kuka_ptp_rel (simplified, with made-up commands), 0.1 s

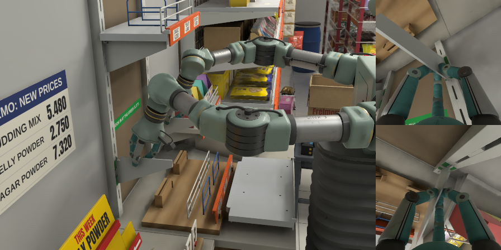R joints 100 22 -102 64 -119 82 -66, 720 -167 990, 41 -1 -91, -5 -100 -1, 0, tips 0 -8 146, 5 5 146, -4 5 146. L joints 89 23 -79 63 -140 97 99, 721 174 991, 40 -1 -92, 3 100 0, 0, tips 0 8 146, 4 -5 146, -5 -4 145. Torso joints 343. Base. Camera 325 1193 1517, 22 -91 -36, -97 -22 -3

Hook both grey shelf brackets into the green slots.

R: PTP_REL {A1 -0.28, A2 -0.11, A3 -0.01, A4 -0.20, A5 -0.05, A6 -0.25, A7 0.07}
R: GRIP(38.2)
L: PTP_REL {A1 -0.26, A2 -0.06, A3 0.02, A4 -0.11, A5 -0.06, A6 -0.26, A7 0.08}
L: GRIP(37.4)
